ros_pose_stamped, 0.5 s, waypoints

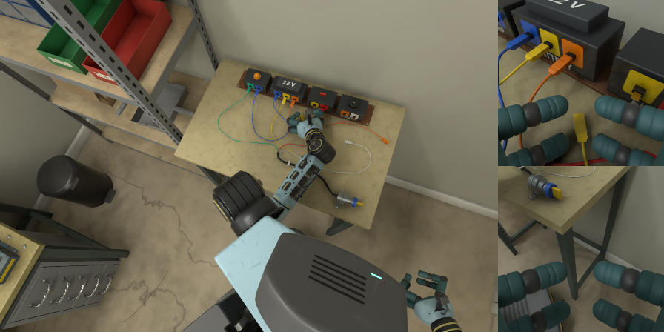R 316 -165 80, 35 74 -57, 91 -42 0, 18, tips 19 -17 109, 19 17 109, -19 17 109, -19 -17 109. L 438 429 17, 35 79 -50, 91 -41 0, 18, tips 19 17 109, 19 -17 109, -19 -17 110, -19 17 110. Base. Camera 73 74 983, 9 32 -94, 79 -61 -13
right_pose: {position: {x: 0.3158, y: -0.1654, z: 0.0804}, orientation: {x: -0.747, y: -0.476, z: -0.391, w: 0.248}}
right_gripper: {position: 0.0182}
right_thumb: {thumb_x: 0.0186, thumb_y: -0.0174, thumb_z: 0.1090}
right_index: {index_x: 0.0186, index_y: 0.0171, index_z: 0.1090}
right_middle: {middle_x: -0.0186, middle_y: 0.0174, middle_z: 0.1095}
right_ring: {ring_x: -0.0186, ring_y: -0.0169, ring_z: 0.1090}
left_pose: {position: {x: 0.4382, y: 0.4286, z: 0.0168}, orientation: {x: -0.727, y: -0.470, z: -0.419, w: 0.272}}
left_gripper: {position: 0.0182}
left_thumb: {thumb_x: 0.0186, thumb_y: 0.0174, thumb_z: 0.1088}
left_index: {index_x: 0.0186, index_y: -0.0170, index_z: 0.1089}
left_middle: {middle_x: -0.0186, middle_y: -0.0174, middle_z: 0.1095}
left_ring: {ring_x: -0.0186, ring_y: 0.0169, ring_z: 0.1095}
base: {forward: 0.0000, left: 0.0000, turn_left: 0.000}

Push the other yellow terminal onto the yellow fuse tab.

right_pose: {position: {x: 0.3158, y: -0.1652, z: 0.0804}, orientation: {x: -0.748, y: -0.477, z: -0.391, w: 0.248}}
right_thumb: {thumb_x: 0.0186, thumb_y: -0.0173, thumb_z: 0.1091}
right_index: {index_x: 0.0186, index_y: 0.0170, index_z: 0.1091}
right_middle: {middle_x: -0.0186, middle_y: 0.0168, middle_z: 0.1094}
right_ring: {ring_x: -0.0186, ring_y: -0.0169, ring_z: 0.1089}
left_pose: {position: {x: 0.4378, y: 0.4283, z: 0.0148}, orientation: {x: -0.714, y: -0.491, z: -0.413, w: 0.281}}
left_gripper: {position: 0.0187}
left_thumb: {thumb_x: 0.0186, thumb_y: 0.0178, thumb_z: 0.1089}
left_index: {index_x: 0.0186, index_y: -0.0174, index_z: 0.1090}
left_middle: {middle_x: -0.0186, middle_y: -0.0165, middle_z: 0.1085}
left_ring: {ring_x: -0.0186, ring_y: 0.0179, ring_z: 0.1103}
base: {forward: 0.0001, left: 0.0000, turn_left: 0.000}
